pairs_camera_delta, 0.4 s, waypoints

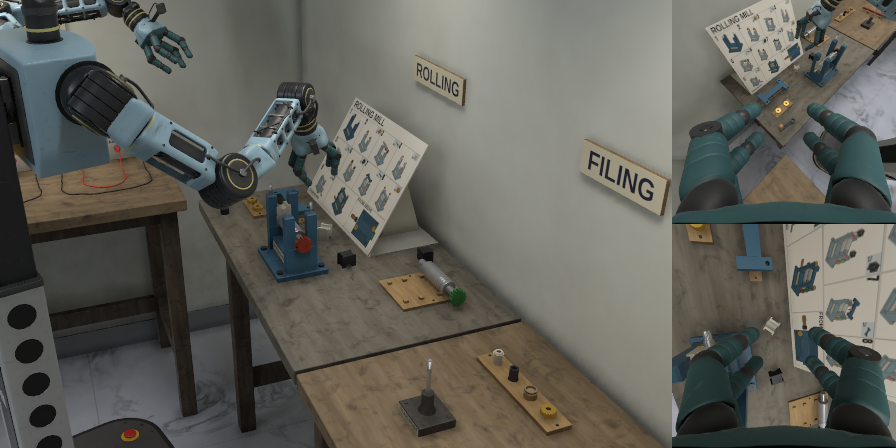R -43 -126 1856, 21 70 69, 91 -39 12, 50, tips 19 -33 131, 19 33 131, -19 33 131, -19 -33 131. L -411 -422 2008, 70 71 -1, -41 40 -82, 47, tips 19 32 131, 19 -31 131, -19 -31 131, -19 31 131. Base. Camera 1681, 0 -90 -44

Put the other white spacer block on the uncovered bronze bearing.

R: position x=+4 y=+12 z=+8 rotation rx=+4.3 ry=+22.7 rz=+26.8 grip=-1 thumb thumb_x=+0 thumb_y=+0 thumb_z=+0 index index_x=+0 index_y=+0 index_z=+0 middle middle_x=+0 middle_y=-1 middle_z=+0 ring ring_x=+0 ring_y=+0 ring_z=+0 | L: position x=+0 y=+0 z=+0 grip=+1 thumb thumb_x=+0 thumb_y=+0 thumb_z=+0 index index_x=+0 index_y=+0 index_z=+0 middle middle_x=+0 middle_y=+0 middle_z=+0 ring ring_x=+0 ring_y=+1 ring_z=+0 | base forward=+0 left=+0 turn_left=+0.0
